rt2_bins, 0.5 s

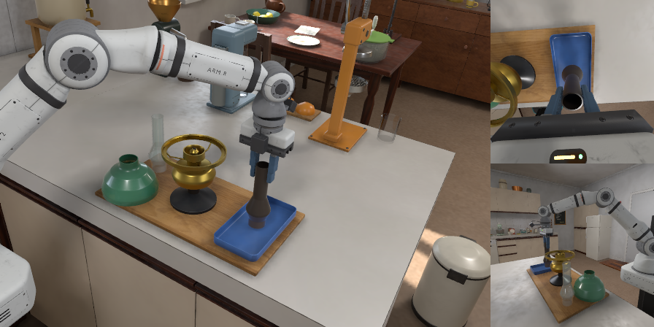R 558 -421 176, -1 0 -100, 0 -100 0, 33. Base. Camera -213 -781 734, 75 39 -53, 51 -86 8

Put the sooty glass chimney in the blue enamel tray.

0 128 128 117 128 128 128 131 128 128 128
